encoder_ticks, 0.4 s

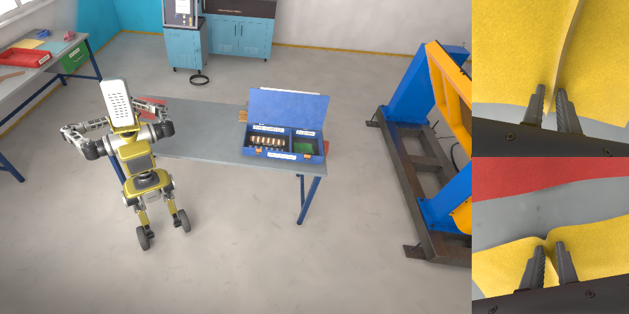R joints 75 10 -73 56 -110 93 80, 560 -75 13, 0 -1 -100, -60 -80 0, 17. L joints 82 27 -93 108 -99 86 45, 383 57 13, 0 0 -100, -60 -80 0, 17. Torso joints 332. Base. Camera -1260 -12 1386, 60 -33 -73, -46 -89 2
2899,2166,1215,2688,791,3107,2959,17,2980,2352,987,3276,920,3022,2559,17,332,0,0,2048

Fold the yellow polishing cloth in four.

2897,2164,1215,2678,793,3106,2952,10,2980,2349,984,3273,919,3025,2559,10,332,0,0,2048
